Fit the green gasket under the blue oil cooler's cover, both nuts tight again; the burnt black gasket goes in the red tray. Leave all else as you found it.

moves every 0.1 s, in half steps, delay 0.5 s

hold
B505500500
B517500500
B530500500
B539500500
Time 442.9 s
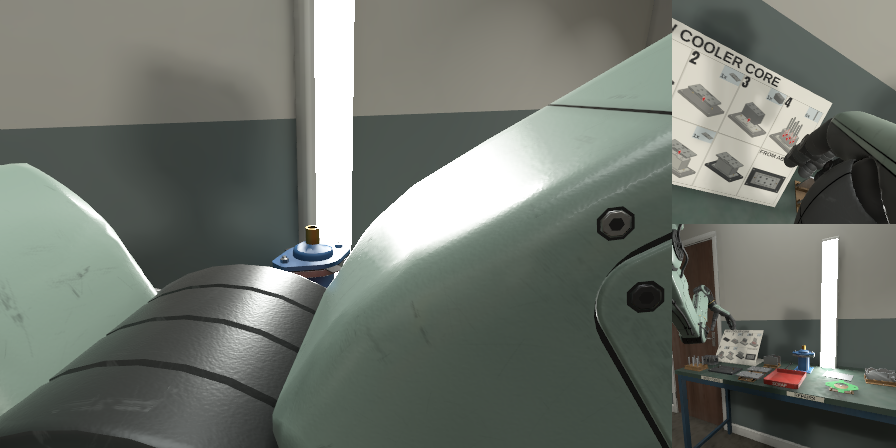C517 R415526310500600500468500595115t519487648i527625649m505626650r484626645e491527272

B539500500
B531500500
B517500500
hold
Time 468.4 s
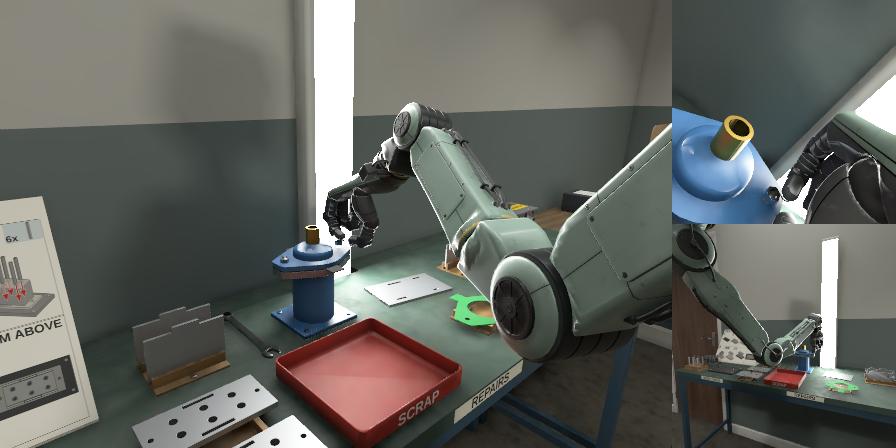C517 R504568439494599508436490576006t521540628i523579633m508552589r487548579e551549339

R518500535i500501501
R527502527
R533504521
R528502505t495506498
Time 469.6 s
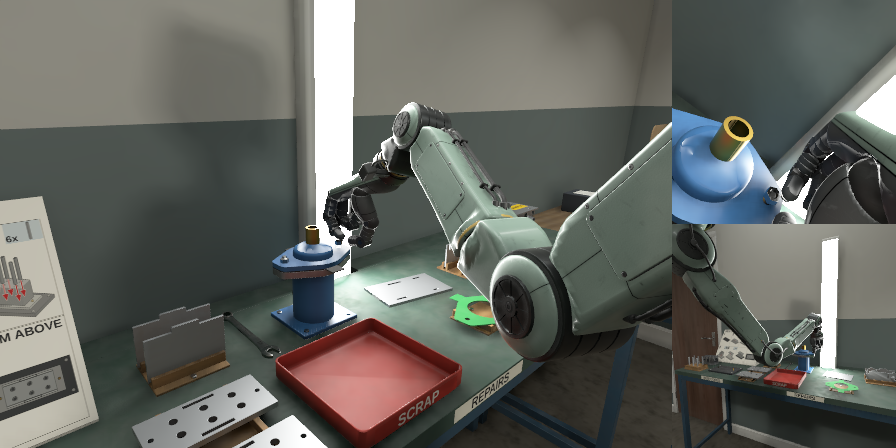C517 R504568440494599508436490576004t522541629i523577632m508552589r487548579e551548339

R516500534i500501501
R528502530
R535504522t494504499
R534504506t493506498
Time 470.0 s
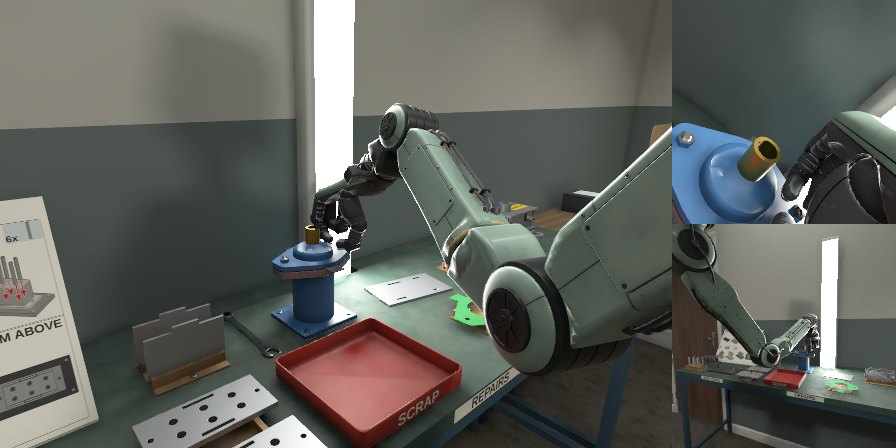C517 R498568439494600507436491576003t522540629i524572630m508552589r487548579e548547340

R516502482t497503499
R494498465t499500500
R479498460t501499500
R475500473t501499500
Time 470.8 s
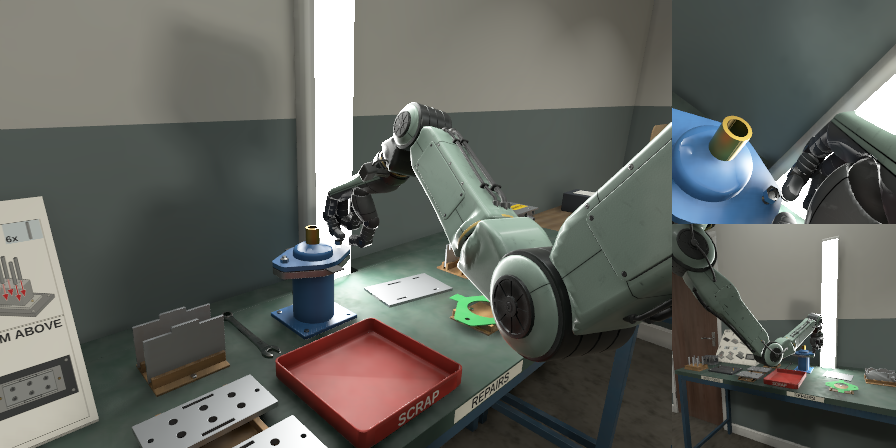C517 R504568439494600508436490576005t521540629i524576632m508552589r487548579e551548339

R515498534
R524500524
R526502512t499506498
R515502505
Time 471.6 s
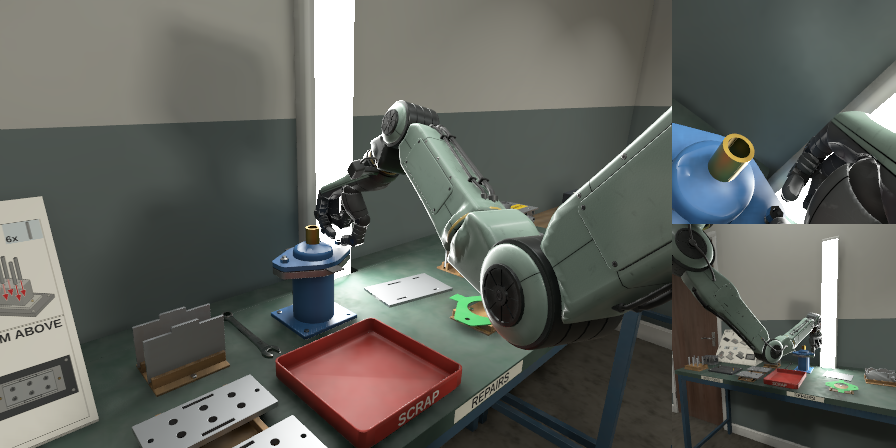C517 R503568444494600507436491576004t522539629i524573630m508552589r487548579e550545343

hold
R497500495500496500500
R493500489500492500500
R490500486500484500500
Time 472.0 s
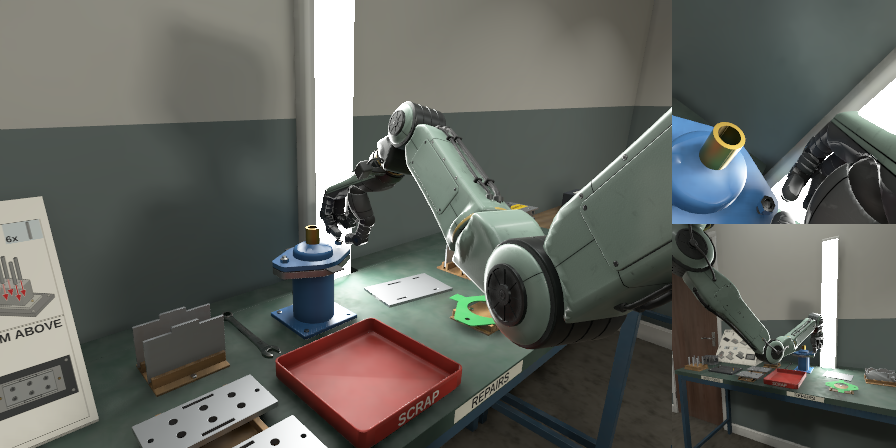C517 R504568444494600507436491576003t522540629i524573630m508552589r487548579e550545343

R486500483499478497500
R489500488499474497500
R494502494499472497500
R499502497497474497500
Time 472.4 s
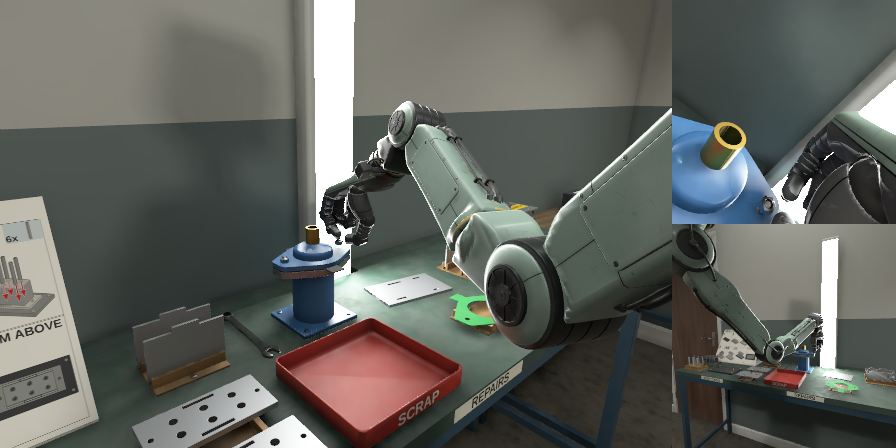C517 R503568443494600507434491575003t522540629i524573630m508552589r487548579e550545342

R500502500496478499500
R500500500498482499500
R500502500498486499500
R500500500498492499500
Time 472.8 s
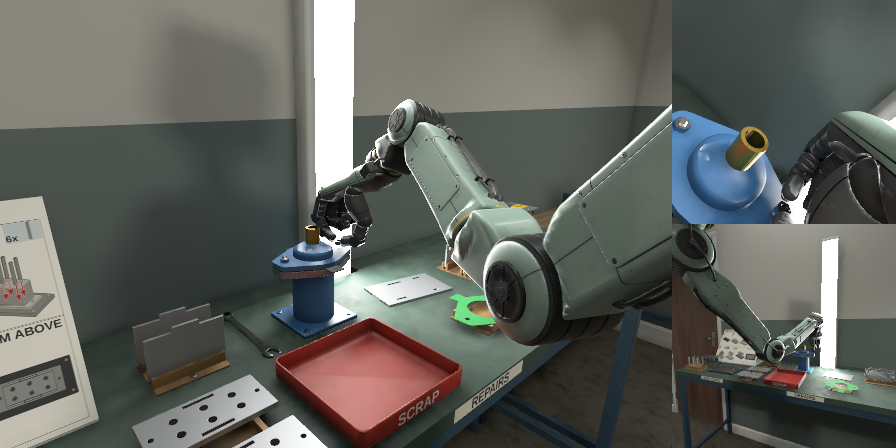C517 R501568440494600506422492562003t522540629i524573630m508552589r487548579e550543345

hold
hold
hold
hold
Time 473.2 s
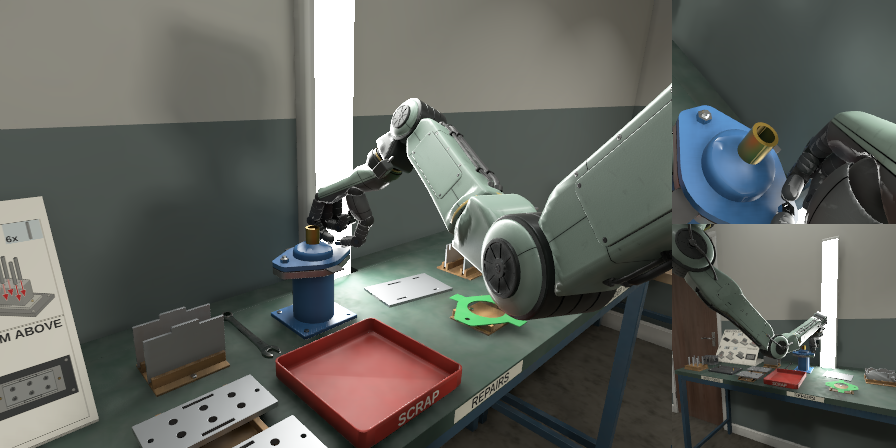C517 R501569440495600503412494548003t522540629i524573630m508552589r487548579e551540349

hold
R499500497
hold
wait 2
Rt500503500i500497501
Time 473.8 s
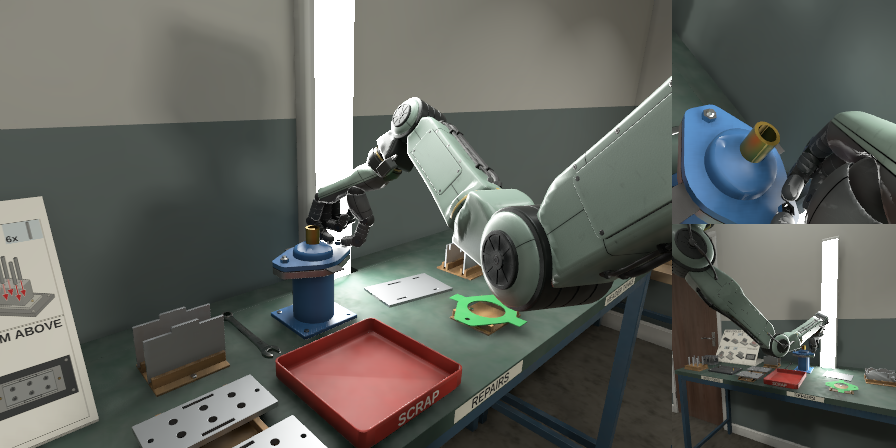C517 R501569440495600502412495547003t522540629i524573630m508552589r487548579e551539349

Rt500504500i500496501
Rt500504500i500495500
Rt500500499i500499499
Rt501502498i501497498m500500499r500500499
Rt501505497i501495497m500500496r500500497
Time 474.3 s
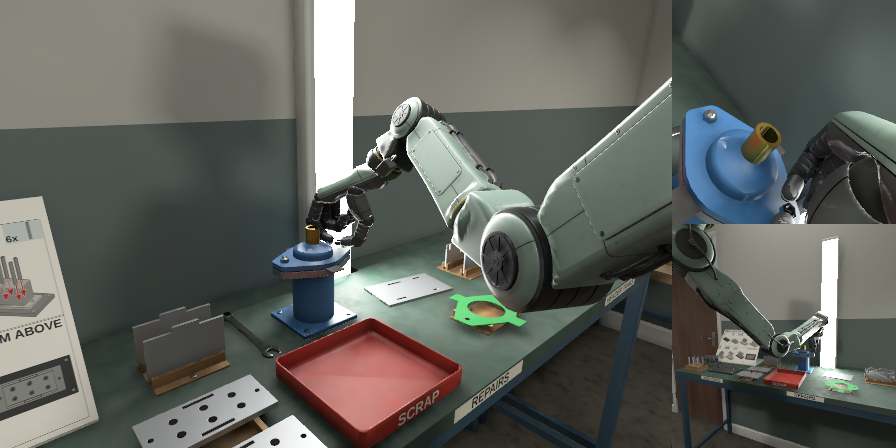C517 R500569440495600502412495547002t522541629i524572631m508552589r487548579e551540349

Rt501507497i501493497r500500496
Rm500500496
Rt500507497m500500496r500500497
Ri501493497m500500496r500500497
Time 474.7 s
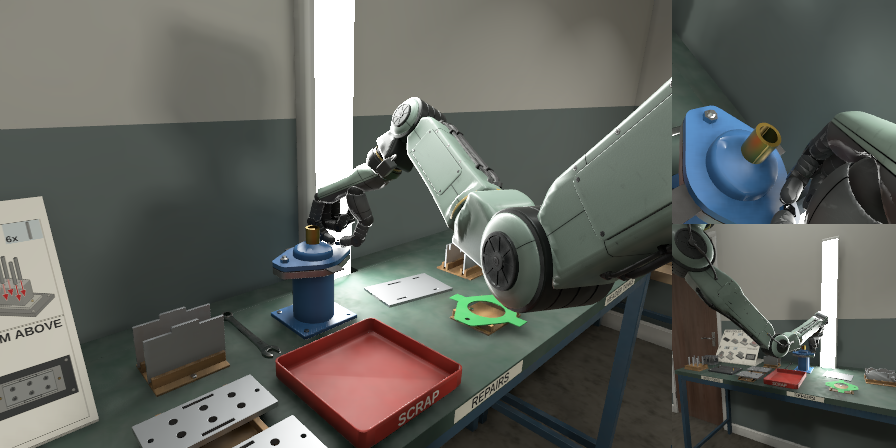C517 R500569440495600502412495547001t522542629i524570631m508552589r487548579e551540349

Rm500500496r500500497
R500498500m500500496r500501497
Rm500500496r500501497
hold
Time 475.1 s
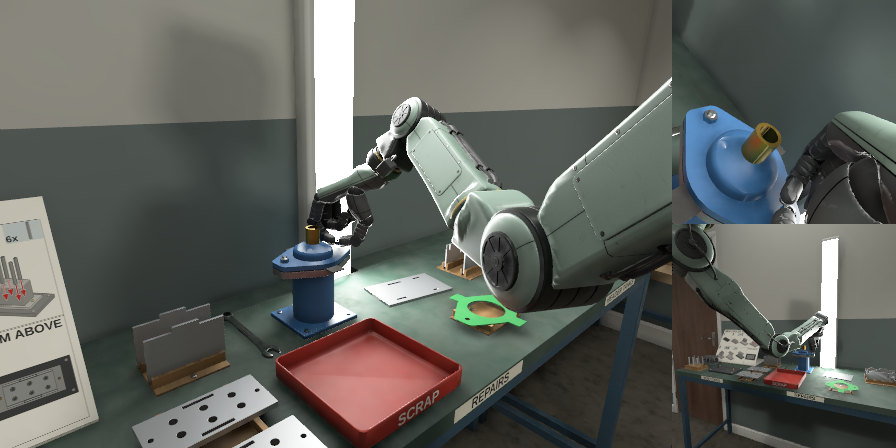C517 R500569440495600502412495547000t523543628i524569630m508553584r487548575e551540349

Rm500501497r500501497
hold
hold
R501498503r499502499
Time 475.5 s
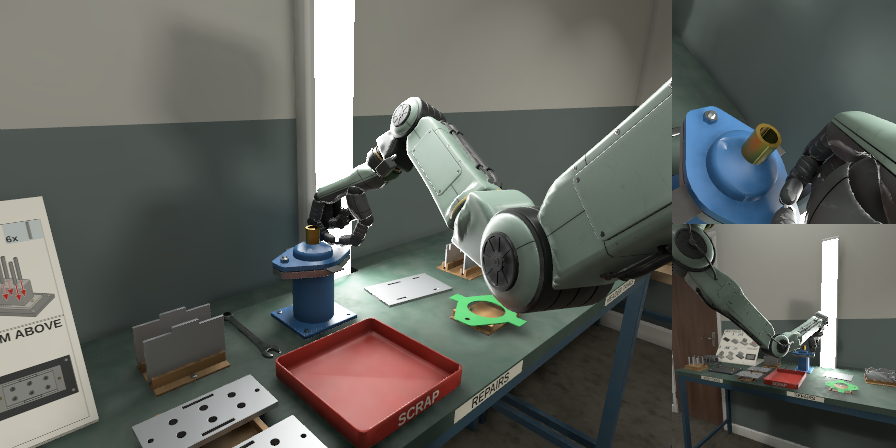C517 R500569439495600502412495547000t522543628i524569631m508553579r487549571e551540349

R501496503
R500492500
R500490500
R502490501t501506498i502492496
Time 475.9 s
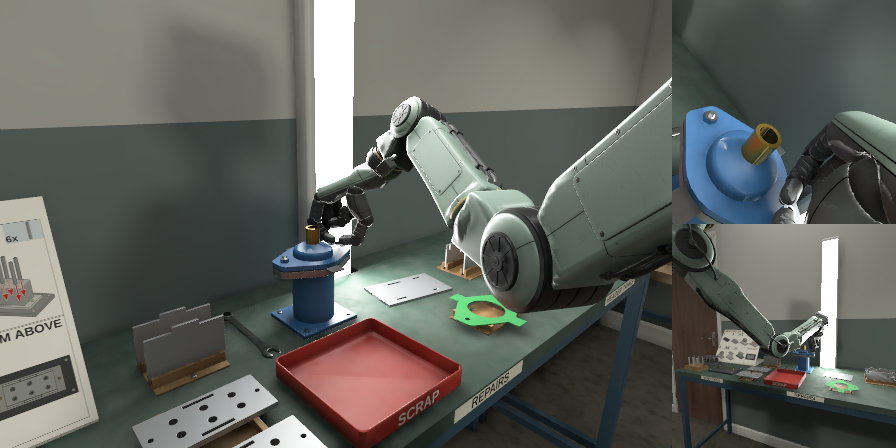C517 R500569439495600502412495547000t522543628i524569631m508554576r487550568e551540349

R503488499t500504499i501493496
R509478492500502500500t500502500i501495497
R520474483500506500500t500501500i501496497m500500501r500499501
R544492468500512500500m500500502
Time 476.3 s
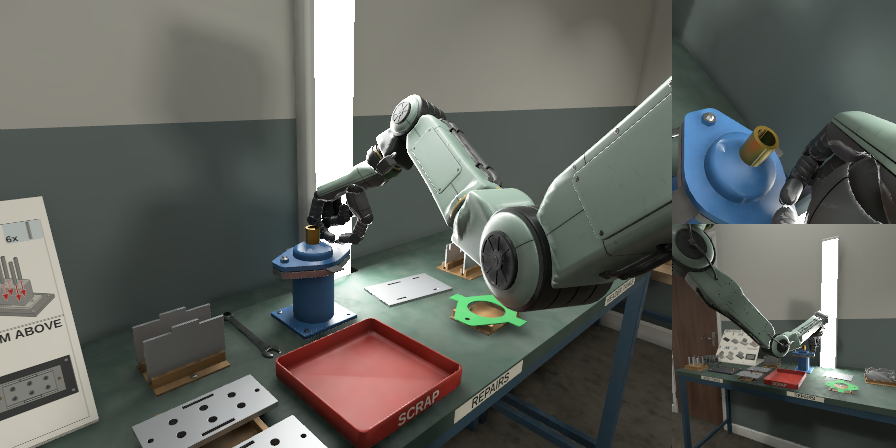C517 R500567440495600502412495547000t522545627i524569631m508554576r486552568e551539349

R563516453500518500500
R571542449500522500500t500503500i501495497
R566564449499522497500t500504499i501494496m500500499
R560580456499522497500r500501499
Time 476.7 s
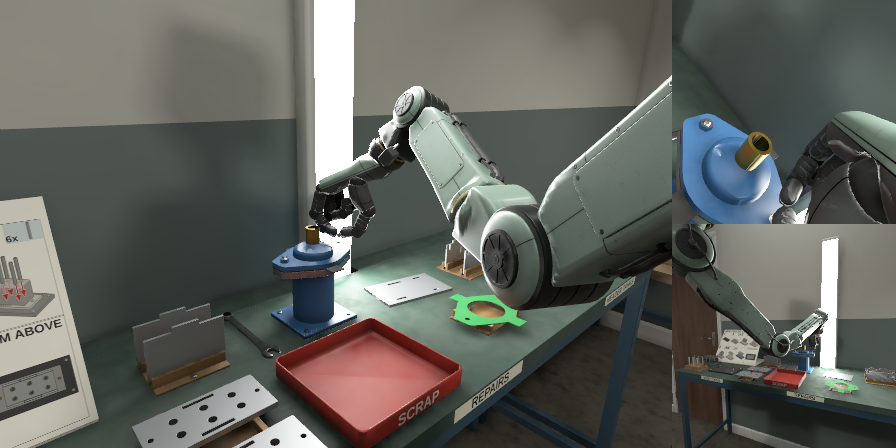C517 R504563437495600503413494550000t522544628i525569631m508554576r486551568e551540348

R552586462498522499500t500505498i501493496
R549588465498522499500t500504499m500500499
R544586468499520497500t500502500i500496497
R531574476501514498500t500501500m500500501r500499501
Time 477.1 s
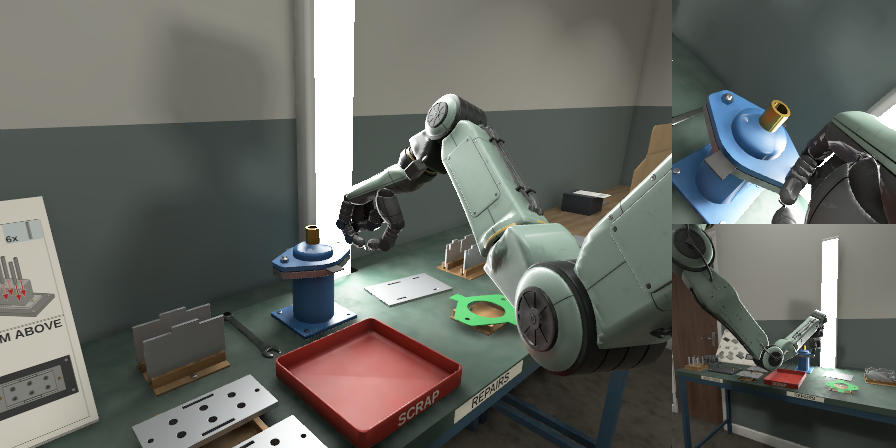C517 R517571427496600504422494562000t522544628i525569631m508554578r486551568e558553334

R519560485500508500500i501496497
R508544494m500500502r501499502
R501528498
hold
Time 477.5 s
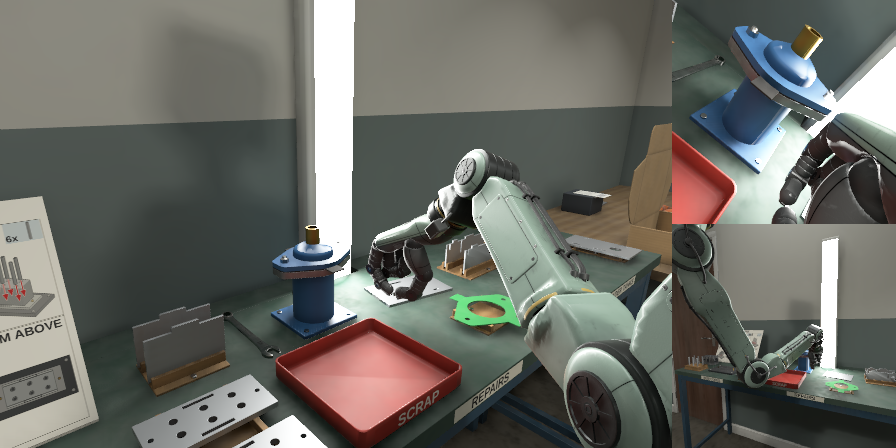C517 R529592419497600503434496575000t522544628i524569631m508554576r486552568e563562317

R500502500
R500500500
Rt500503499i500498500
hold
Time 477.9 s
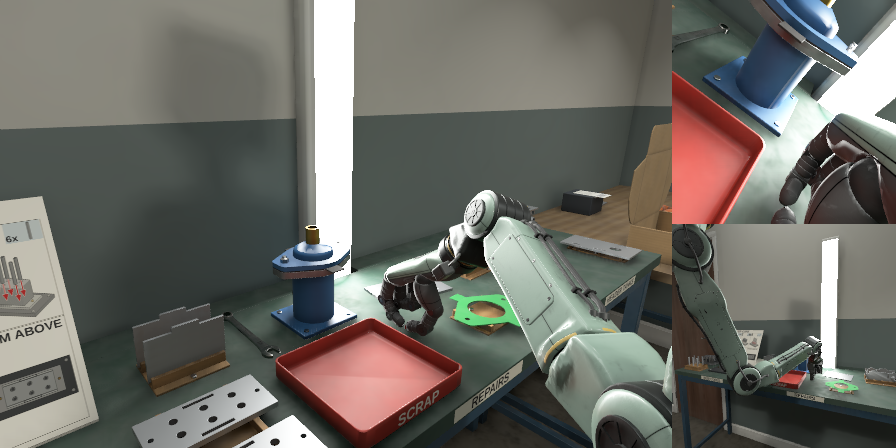C517 R530601417497600503435496576000t522543628i525569631m508554578r487551569e564564312

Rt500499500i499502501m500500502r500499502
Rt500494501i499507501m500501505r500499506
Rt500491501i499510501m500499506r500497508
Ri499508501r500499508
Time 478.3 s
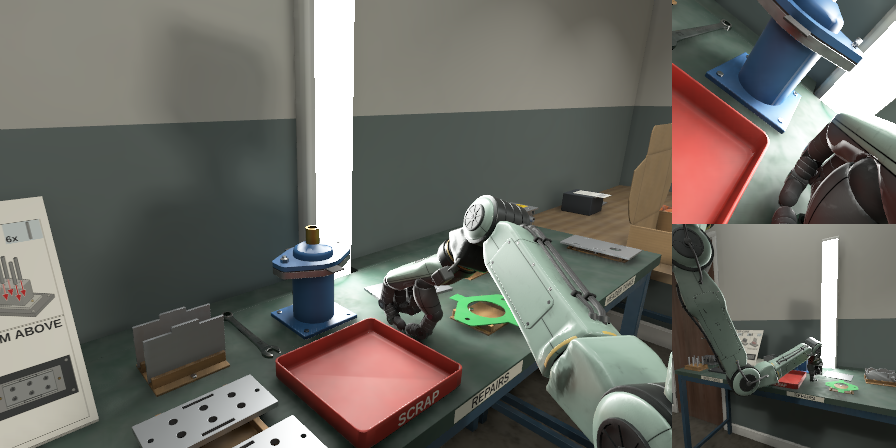C517 R530601417497600503435495576000t522546627i525565629m508554578r487551570e564564312

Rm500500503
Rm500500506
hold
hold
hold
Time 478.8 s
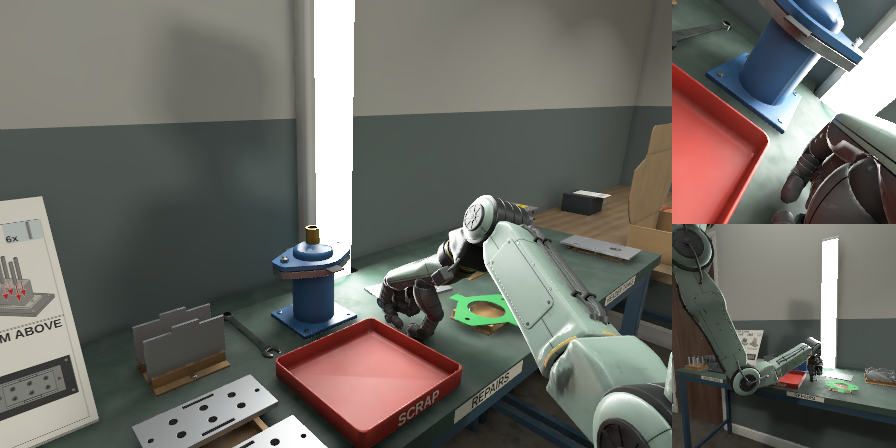C517 R530601417497600503435495576006t522539628i524574630m508553584r487548578e564564312

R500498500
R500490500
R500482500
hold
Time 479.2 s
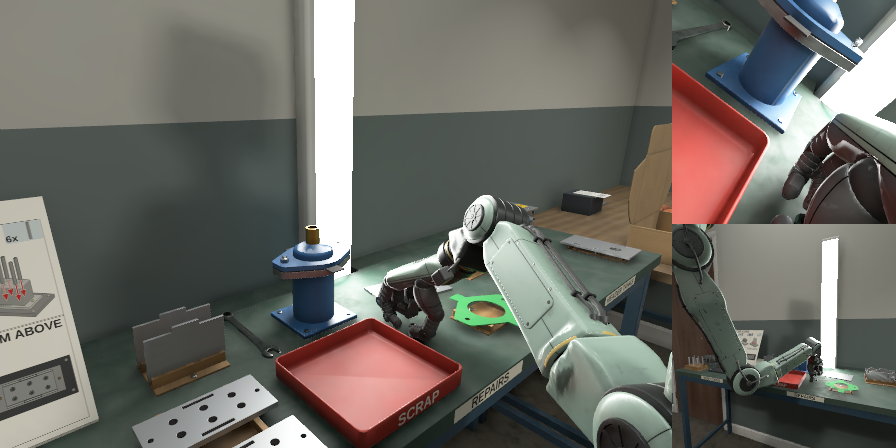C517 R530601417497600503435495576007t522537628i524576631m508553590r487549580e564564312

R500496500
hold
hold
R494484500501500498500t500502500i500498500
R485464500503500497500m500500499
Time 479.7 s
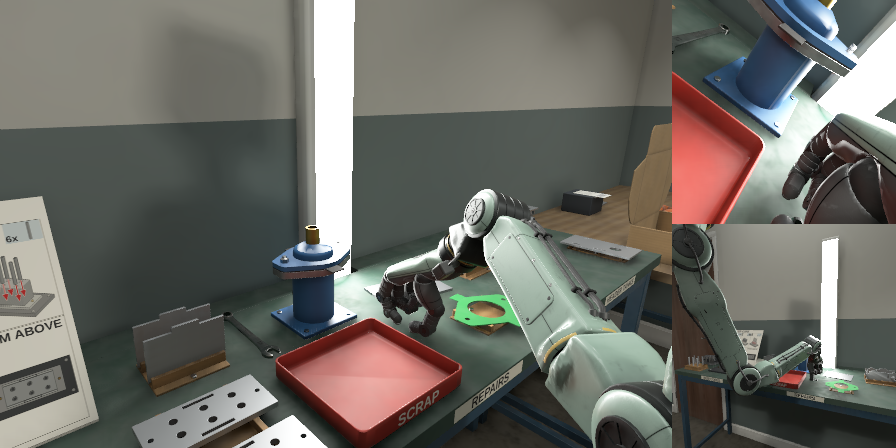C517 R530598417497600504435495576008t522537628i524576631m508553590r487549580e564564313

R475440500506500494500t500504499i500496499m500500497r500500498
R468422502509500492500t500499500i500499500m499500500r500499500
R463412503509500492500t500502499i500497499m499500500r500500499
R462410501507500492500t500499501i500501501m500500502r500500501
R462408501507500492500t500500501i500501500
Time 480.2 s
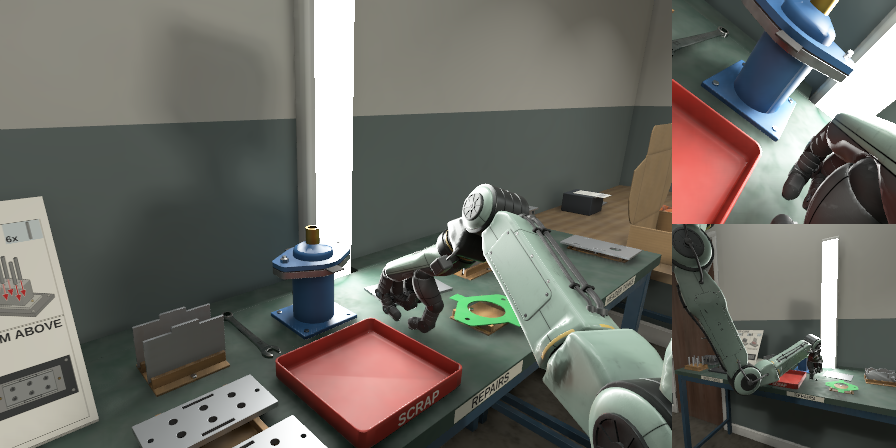C517 R528593417499600505435495576005t523539628i524574631m508553589r487549580e563563313

R461408503509500492500i500501500
R455410503509500492500
R447418502509498492500
R432436504509498490500
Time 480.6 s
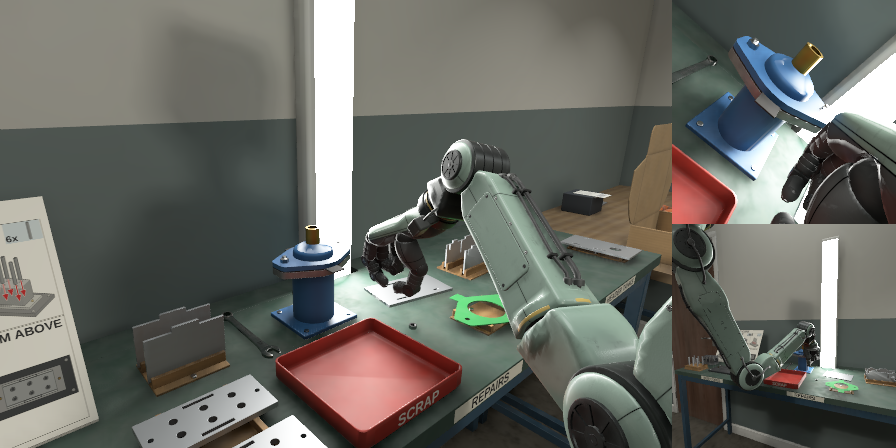C517 R521576418504599511435494576003t522540628i524572630m508553589r487549579e558561318

R419458506509500490500
R412490506509500492500
R412518506509500492500
R423534505509500492500
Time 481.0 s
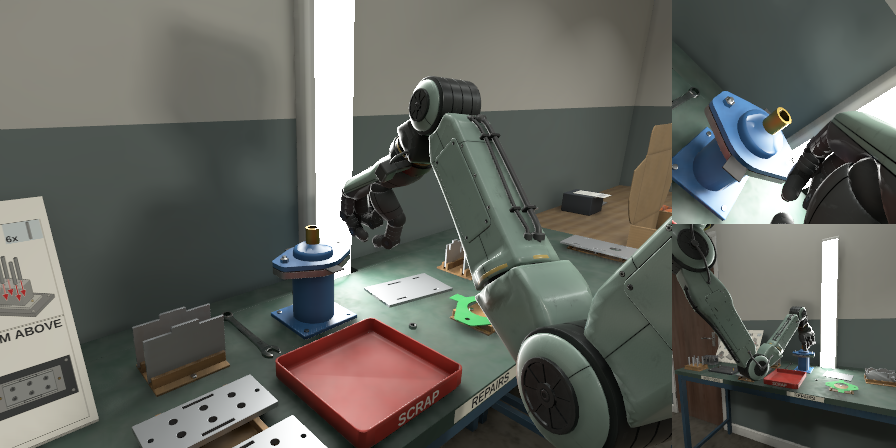C517 R512556419510598518435493575004t522539629i524573630m508553590r487549580e551556326

R440540504508498494500
R460536502507498498500
R477526501504500499500
R491514501
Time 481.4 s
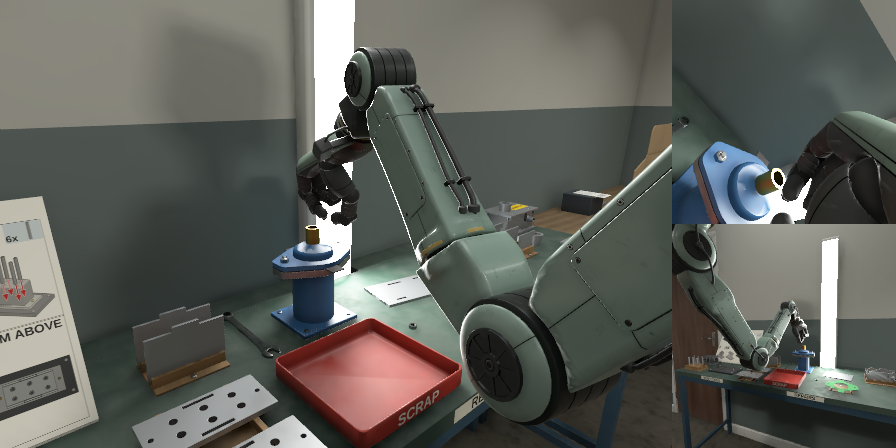C517 R491553421518595525434493575004t522539629i524573630m508553590r487549580e539552328

hold
R500502500
hold
R500502500
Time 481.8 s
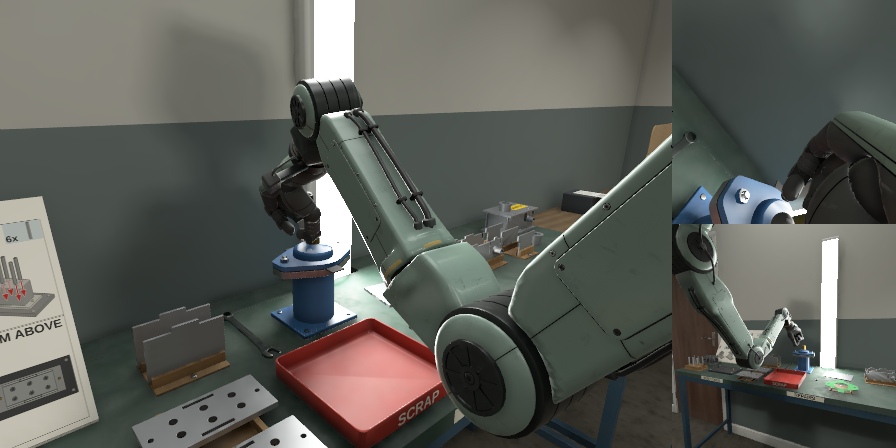C517 R483560421521594528434492574004t522539629i524573630m508553590r487549580e535553325

R499510504
R496522505
R496530507
R495534509
R495528509
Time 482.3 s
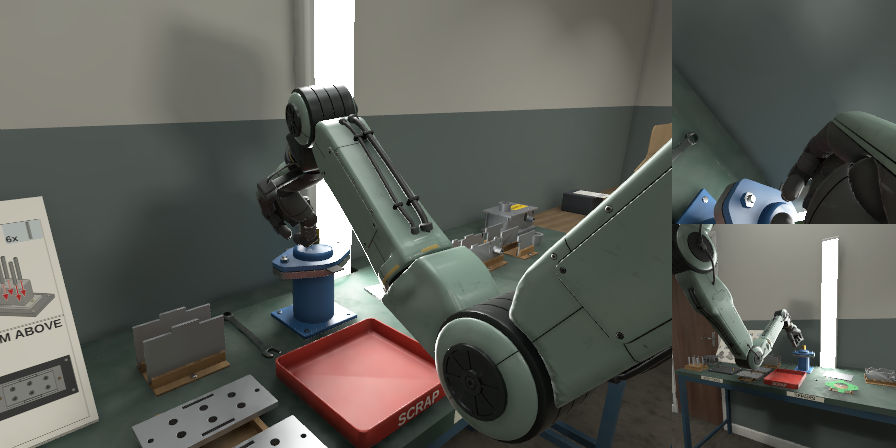C517 R483560422520594529434492574004t522539629i524573630m508553590r487549580e536553325

R497520503
R506510495
R511502487
R503500476
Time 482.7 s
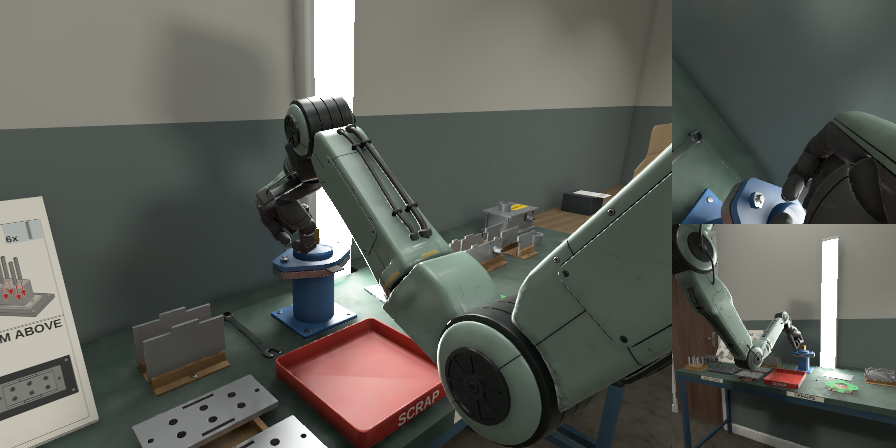C517 R482566423520594529434492574004t522539629i524573630m508553590r487549580e536553324

R488500471
R474502475
R462504480i501495498
R468504494
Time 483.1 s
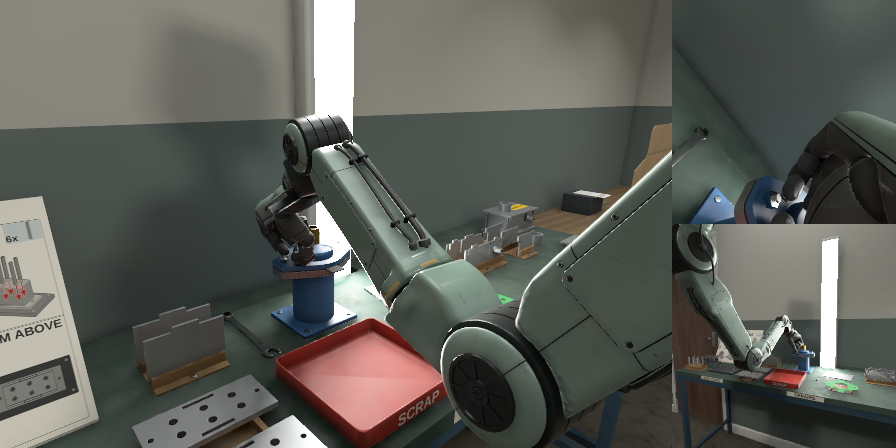C517 R482569423520594529434492574004t522540629i524573630m508553590r487549580e537555323

R483502516i501494498
R503498530i500499500
R519500533i500501500
R527500527
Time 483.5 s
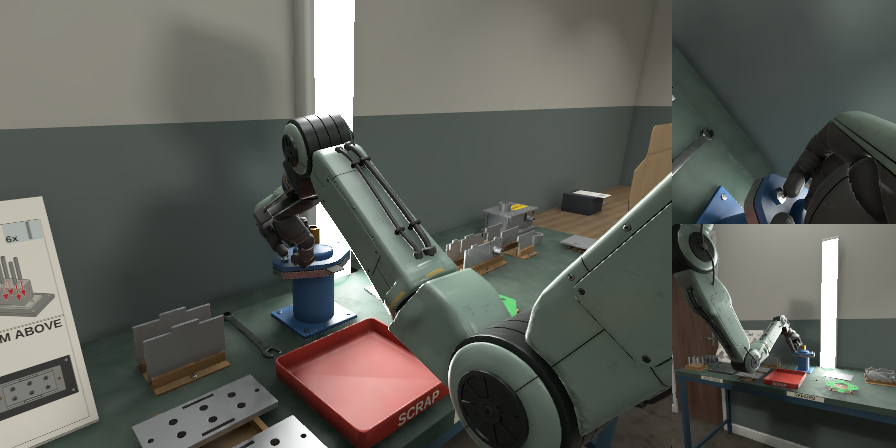C517 R479568419520594529434491575006t522540629i523578632m508553590r487549580e536555320

R533504523t496504499
R527504502t498503499
R515500479
R503500470
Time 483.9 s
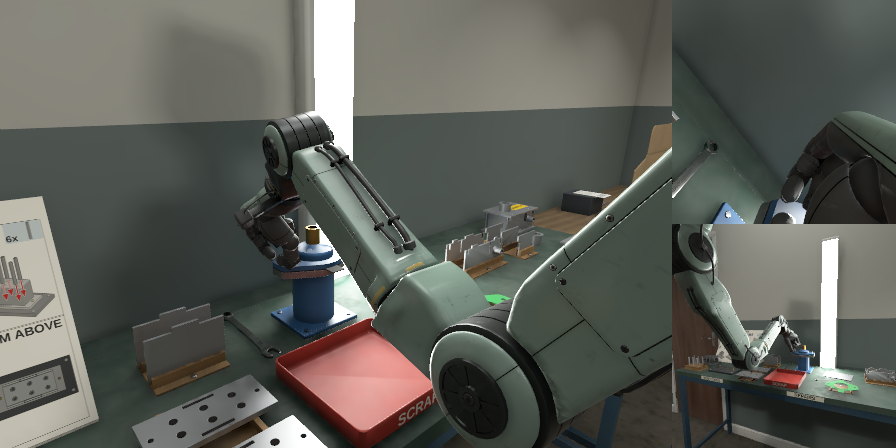C517 R476569421520594528433492574005t526538629i524572630m508553590r487549580e534553323

R489500467t501499500
R474502475
R464506482i501495498
R470506497i501493498
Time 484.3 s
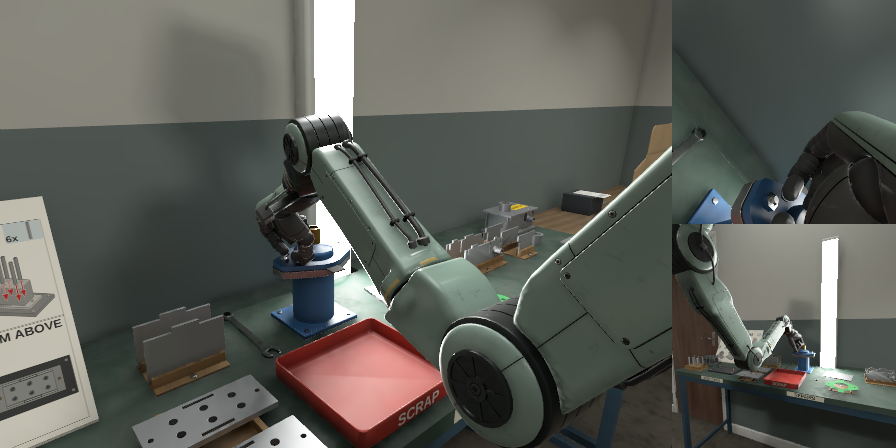C517 R482569424520594529433492574003t522540628i524573630m508553590r487549580e537555323

R481500513
R502496528i500499499
R519500533i500501500
R529502528
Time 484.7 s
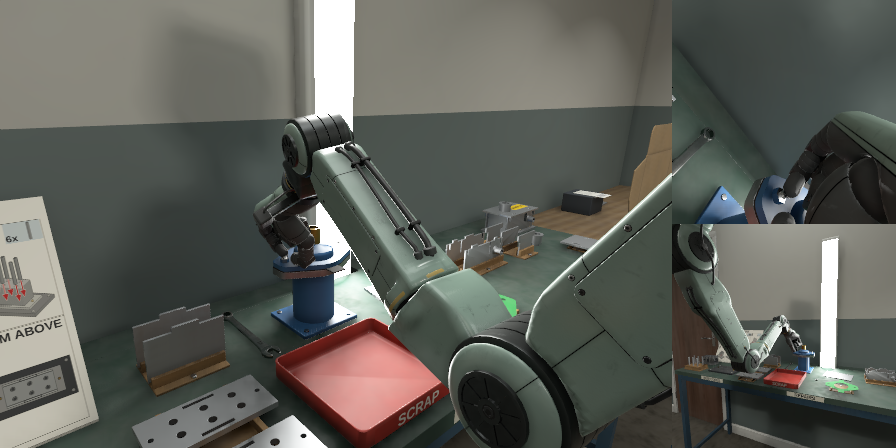C517 R478569418520594529434491575006t522540628i524576632m508553590r487549580e536555321

R535504523
R528504505t497503500
R514500481
R504500468t500501500
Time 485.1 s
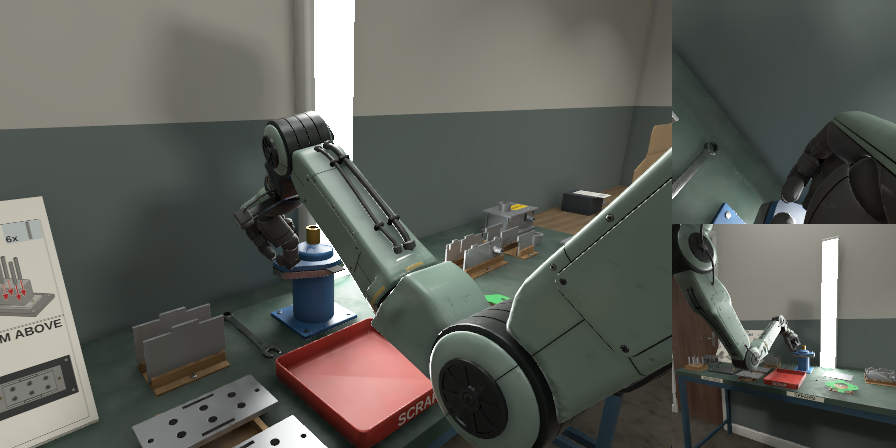C517 R476569421520594528433492574005t526538628i524572630m508553590r487549580e534553323

R490500465
R477502474t501500500
R464506482
R466506496i501493497
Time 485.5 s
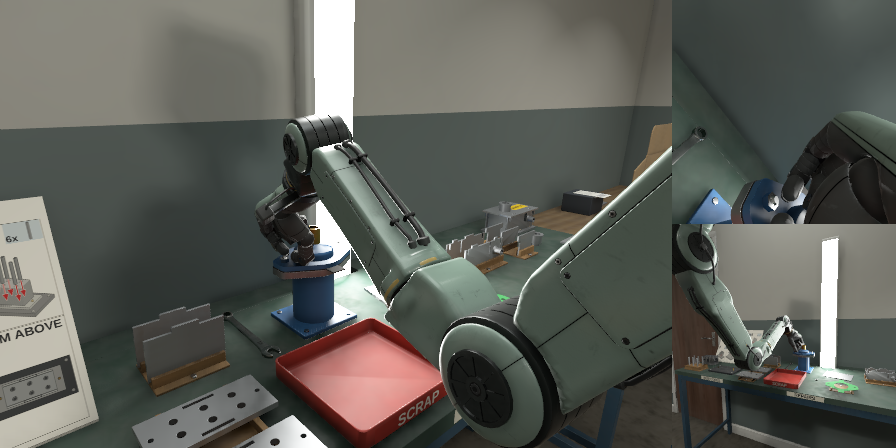C517 R482569424520594529433492574004t522540629i524573630m508553590r487549580e537555323

R479502512i501494498
R504498528i500499500
R521498534
R529500528
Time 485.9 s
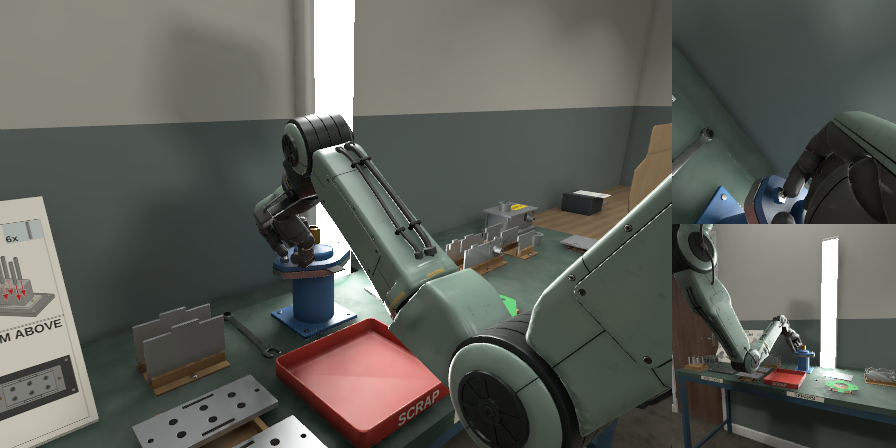C517 R480568419520594529434491575006t522540629i523578632m508553590r487549580e536555321

R535504523i500501500
R531504508t495503499
R517500485t498501500
R503500470
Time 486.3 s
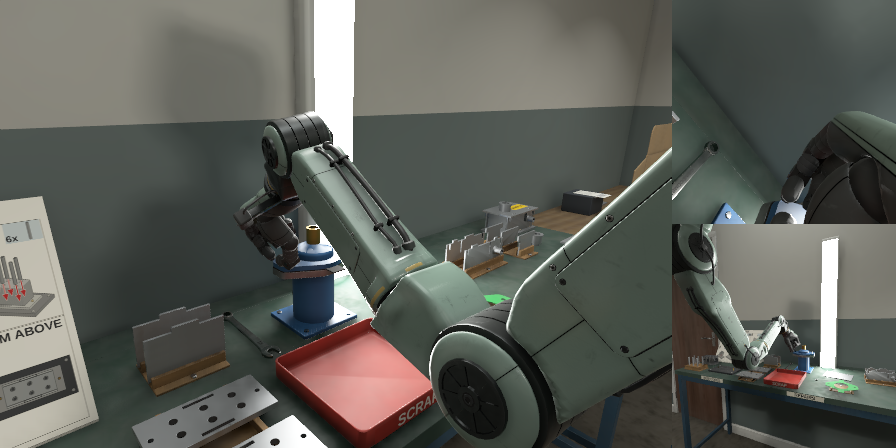C517 R477569422520594528433492574005t528538629i524572630m508553590r487549580e534553323

R488502465t501500500r500499500
R475502473
R466506481
R470506497i501493498
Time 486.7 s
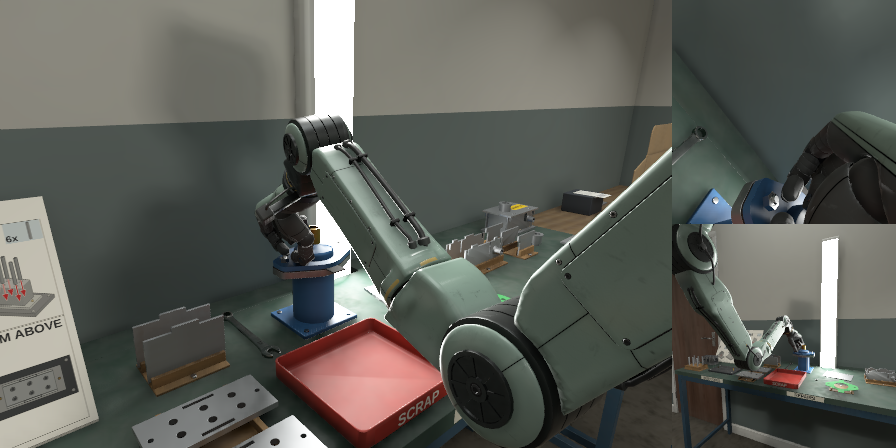C517 R482569424520594529433492574004t522540629i524573630m508553590r487549579e537554323

R481502513i501494498
R504498528i500499500
R519498533
R529500528
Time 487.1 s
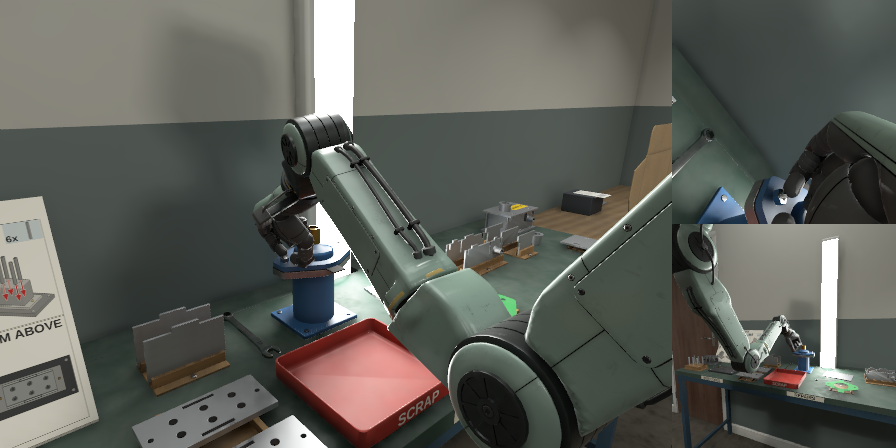C517 R479568419520594529434491575006t522540629i523578632m508553590r487548580e536555320

R535504523i500501500
R528504505t497503499
R514500481t499501500
R503500470
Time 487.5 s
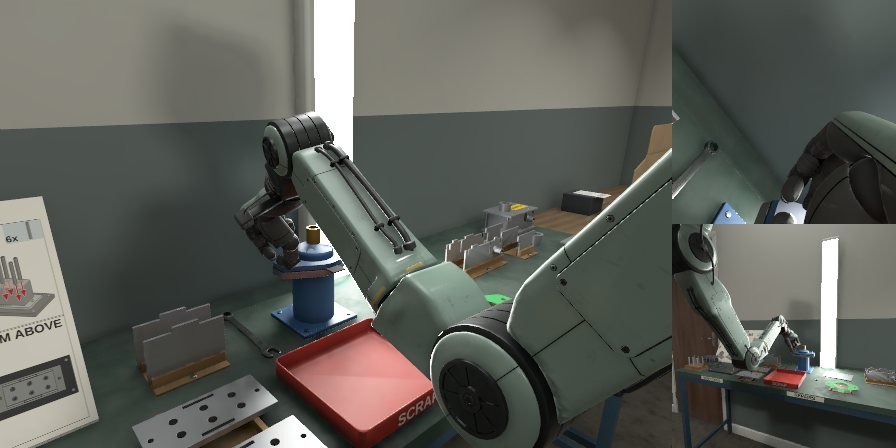C517 R477569422520594528433492574006t527538629i524572630m508553590r487548580e534553323

R489500467t501500500
R475502473
R466506481i501495498
R471506497i501493498
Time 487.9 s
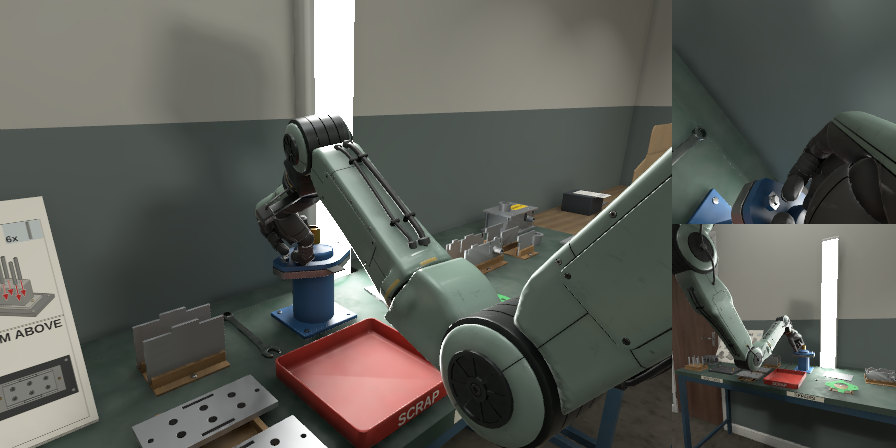C517 R482569423521593529433492574004t521540628i524573631m508553590r487548580e537555323

R481502513i501494498
R502498528i500499499
R517498533i500501500
R526500525
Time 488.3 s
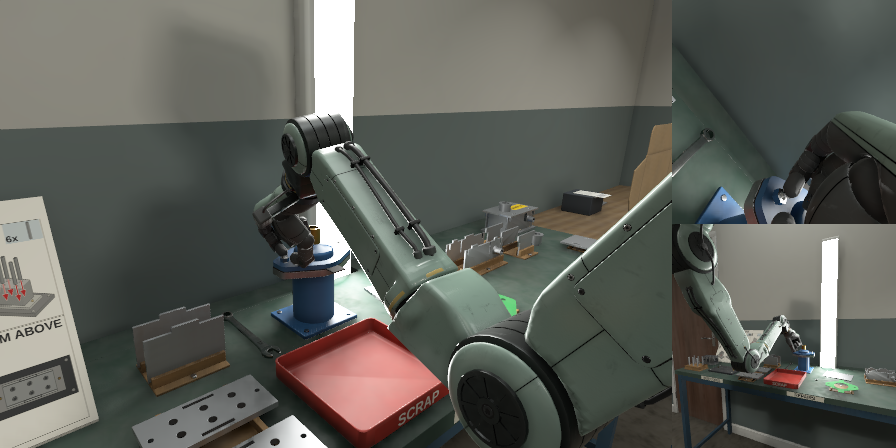C517 R479568419520594529434491575006t522540629i523578632m508553590r487548580e536555320

R531504520
R523504514t496503500
hold
R501498498t499500500
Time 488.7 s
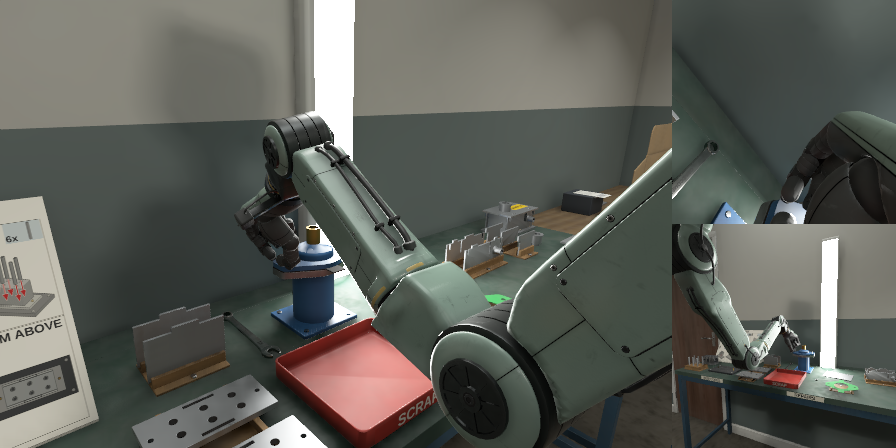C517 R477569422520594528433492574005t527538629i524572630m508553590r487548580e534553323

Rt501500500
R503500499
R509500492
R512500483
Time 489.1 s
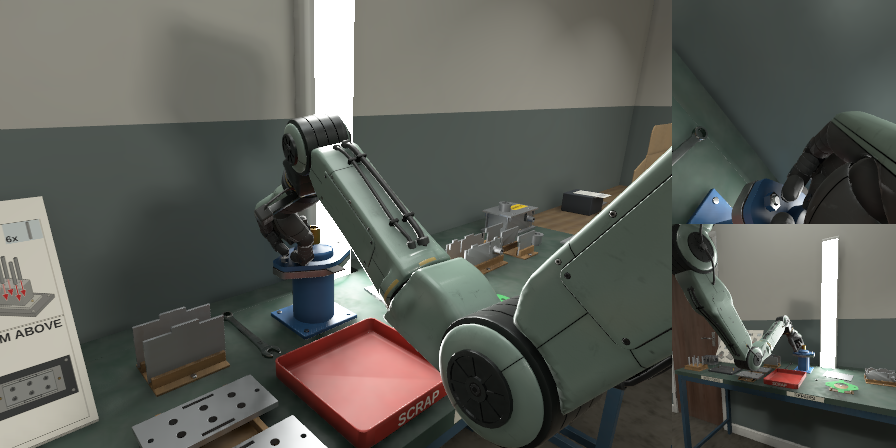C517 R481569425520594529433492574003t521540629i524573630m508553590r487548579e536554324

R502500473
R489500469
R474502475
R464506480
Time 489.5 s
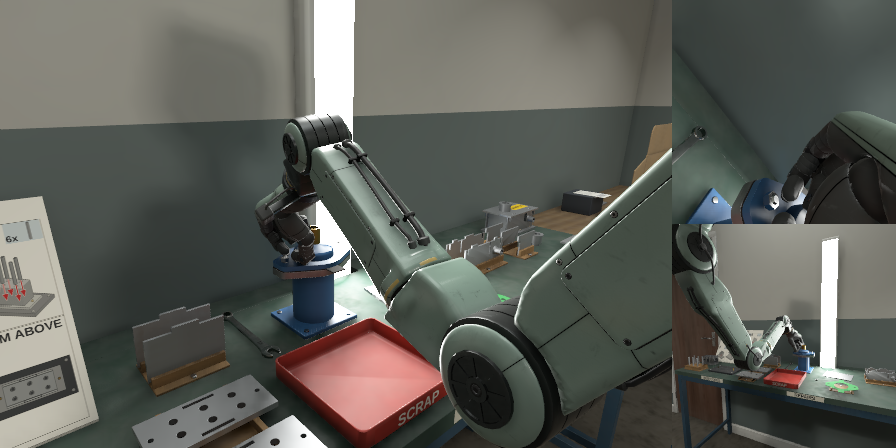C517 R482569424520594529434491574003t522540629i524573630m508553590r487548579e537554323

R468506494i501494498
R481502513i501494498
R501498530i500498500
R518500535i500501500
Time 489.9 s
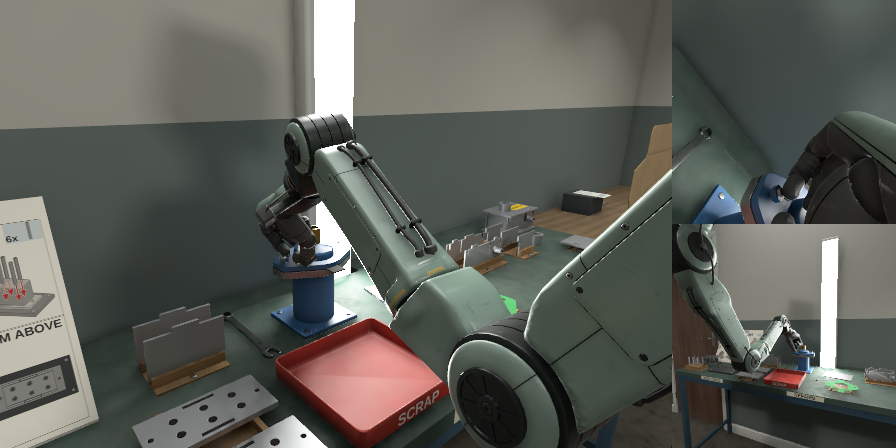C517 R481568419520594529434491575006t522540629i523578632m508553590r487548580e537555321

R529500528t498501500
R535504523i500501500
R528504505t497503499
R516500482t499501499
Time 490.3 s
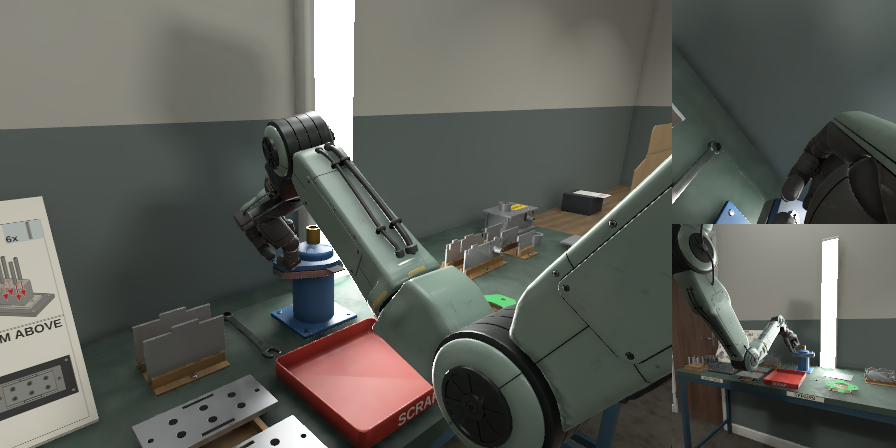C517 R476569421520594529434492574004t524539629i524572630m508553590r487548580e534553323

R504500468r500500501
R488502465t501499500
R474502475
R464508482i501495498
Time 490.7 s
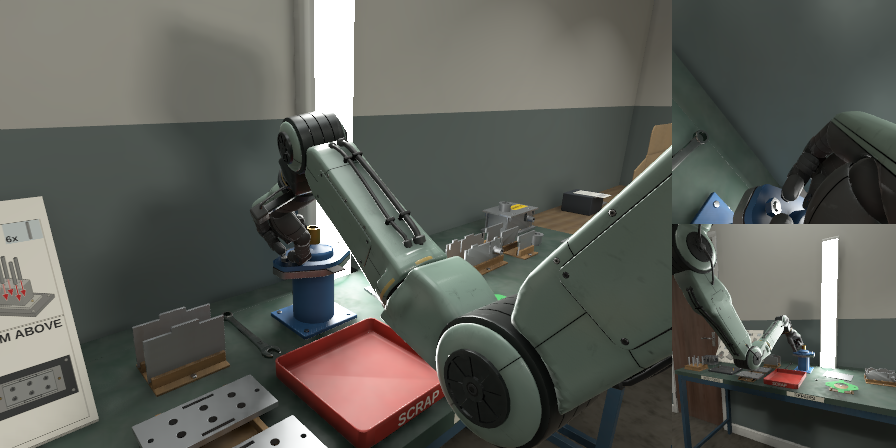C517 R481569425520594529434492574004t522540629i524573630m508553590r487548579e537554324

R468506496i501493497
R481500513i501494498
R504496528i500499499
R519500533i500501500
